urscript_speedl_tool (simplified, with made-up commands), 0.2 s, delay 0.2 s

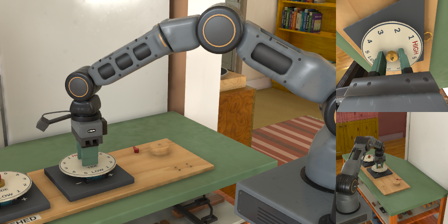R -189 452 963, 0 100 0, -43 0 90, 32. Base. Camera 523, 1 33 95, 100 -2 0

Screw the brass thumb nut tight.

speedl(in_tool([0.000, 0.000, -0.002, 0.00, 0.00, -0.94]), a=5)
rq_move(178)
set_base([0.000, 0.000, 0.00])
